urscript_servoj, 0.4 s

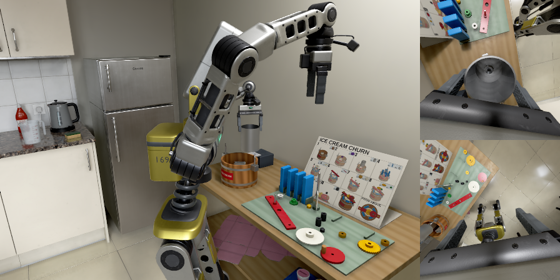R joints 158 11 -130 65 -25 106 -141, 391 -100 575, 0 0 -100, 0 -100 0, 110. L joints 109 113 -81 112 -76 114 -75, 219 493 313, 4 -17 -98, -98 -20 0, 95. Torso joints 465. Base. Camera 204 -955 712, -13 95 -30, 99 12 -2
servoj([2.7505, 0.1917, -2.2723, 1.1405, -0.4344, 1.8515, -2.4632]) # right
rq_move(0) # right
servoj([1.8950, 1.9790, -1.4224, 1.9558, -1.3286, 1.9908, -1.3047]) # left
rq_move(34) # left
set_torso([0.465])
set_base([0.000, 0.000, 0.0000])

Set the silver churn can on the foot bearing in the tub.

servoj([2.7502, 0.1916, -2.2725, 1.1375, -0.4350, 1.8534, -2.4646]) # right
servoj([1.5579, 2.1827, -1.4134, 1.9017, -1.3368, 1.7174, -1.6164]) # left
rq_move(57) # left
set_base([0.000, 0.000, -0.0003])
